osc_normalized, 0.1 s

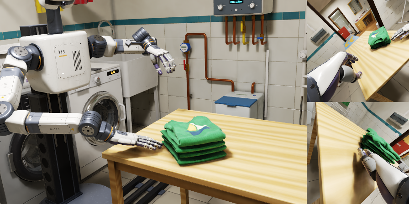R 631 -147 772, 14 18 -97, 61 76 23, 30, tips 55 104 74, 27 143 97, 3 155 100, -18 145 97, -40 123 85. L 482 244 1014, 25 -5 -97, -95 18 -26, 45, tips 15 -40 124, 21 -100 126, 4 -100 125, -13 -100 122, -28 -100 105. Base. Camera 1397 -949 1314, -61 74 -28, 78 62 -7

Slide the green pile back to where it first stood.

[-0.005, 0.014, 0.004, 0.001, -0.004, -0.012, 0.38, 0.000, 0.000, 0.000, 0.000, 0.000, 0.000, 0.005, -0.004, 0.010, 0.000, 0.000, 0.000, 0.000, 0.000, 0.000, 0.000, 0.000, 0.000, 0.000, 0.000, 0.000, 0.06, 0.000, 0.000, 0.000, 0.000, 0.000, 0.000, 0.000, 0.000, 0.000, 0.000, 0.000, 0.000, 0.000, 0.000, 0.000, 0.000, 0.000, 0.000]
